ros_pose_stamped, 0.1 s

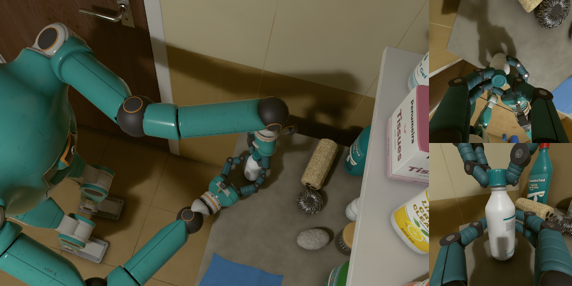R 643 142 65, 53 85 1, 85 -53 0, 38, tips 0 -27 144, 12 28 146, -12 28 146. L 647 142 138, -1 -1 -100, 50 -87 0, 16, tips 0 17 145, 12 -16 146, -12 -17 146. Camera 638 -329 1215, -9 40 -91, 96 28 2
right_pose: {position: {x: 0.6431, y: 0.1415, z: 0.0652}, orientation: {x: -0.617, y: -0.340, z: -0.621, w: 0.343}}
right_gripper: {position: 0.0379}
right_thumb: {thumb_x: 0.0000, thumb_y: -0.0271, thumb_z: 0.1444}
right_index: {index_x: 0.0115, index_y: 0.0280, index_z: 0.1464}
right_middle: {middle_x: -0.0115, middle_y: 0.0279, middle_z: 0.1464}
left_pose: {position: {x: 0.6472, y: 0.1423, z: 0.1379}, orientation: {x: 0.967, y: 0.256, z: -0.007, w: 0.002}}
left_gripper: {position: 0.0165}
left_thumb: {thumb_x: 0.0000, thumb_y: 0.0166, thumb_z: 0.1450}
left_index: {index_x: 0.0115, index_y: -0.0165, index_z: 0.1462}
left_middle: {middle_x: -0.0115, middle_y: -0.0175, middle_z: 0.1464}

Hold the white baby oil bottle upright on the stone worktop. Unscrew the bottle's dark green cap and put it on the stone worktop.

right_pose: {position: {x: 0.6432, y: 0.1413, z: 0.0640}, orientation: {x: -0.618, y: -0.338, z: -0.621, w: 0.344}}
right_gripper: {position: 0.0235}
right_thumb: {thumb_x: 0.0000, thumb_y: 0.0020, thumb_z: 0.1329}
right_index: {index_x: 0.0115, index_y: 0.0023, index_z: 0.1374}
right_middle: {middle_x: -0.0115, middle_y: 0.0030, middle_z: 0.1375}
left_pose: {position: {x: 0.6470, y: 0.1433, z: 0.1399}, orientation: {x: 0.876, y: 0.482, z: -0.006, w: -0.001}}
left_gripper: {position: 0.0016}
left_thumb: {thumb_x: 0.0000, thumb_y: -0.0121, thumb_z: 0.1292}
left_index: {index_x: 0.0115, index_y: 0.0053, index_z: 0.1364}
left_middle: {middle_x: -0.0115, middle_y: 0.0070, middle_z: 0.1355}
